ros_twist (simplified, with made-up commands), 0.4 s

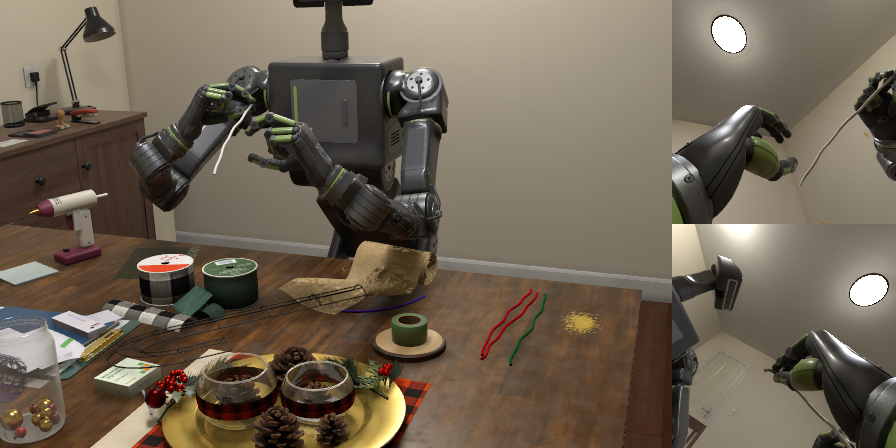R 393 -37 345, -41 91 1, -14 -7 99, 0, tips 15 39 126, 25 51 126, 6 52 126, -10 43 56, -22 42 51. L 586 77 308, 24 -97 2, 0 -2 -100, 31, tips 15 -24 125, 24 -70 126, 6 -70 125, -10 -41 66, -21 -39 60. Camera 1802 731 580, -88 -37 -29, -38 93 -3

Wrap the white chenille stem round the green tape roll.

right_twist: {linear: {x: -0.001, y: -0.001, z: -0.001}, angular: {x: 0.00, y: 0.00, z: 0.00}}
right_gripper: {position: 0.000}
right_thumb: {thumb_x: 0.000, thumb_y: 0.000, thumb_z: 0.000}
right_index: {index_x: 0.000, index_y: 0.000, index_z: 0.000}
right_middle: {middle_x: 0.000, middle_y: 0.000, middle_z: 0.000}
right_ring: {ring_x: 0.000, ring_y: 0.000, ring_z: 0.000}
right_little: {little_x: 0.000, little_y: 0.000, little_z: 0.000}
left_twist: {linear: {x: 0.050, y: -0.008, z: 0.000}, angular: {x: 0.00, y: 0.00, z: 0.00}}
left_gripper: {position: 0.031}
left_thumb: {thumb_x: 0.000, thumb_y: 0.000, thumb_z: 0.000}
left_index: {index_x: 0.000, index_y: 0.000, index_z: 0.000}
left_middle: {middle_x: 0.000, middle_y: 0.000, middle_z: 0.000}
left_ring: {ring_x: 0.000, ring_y: 0.000, ring_z: 0.000}
left_little: {little_x: 0.000, little_y: 0.000, little_z: 0.000}
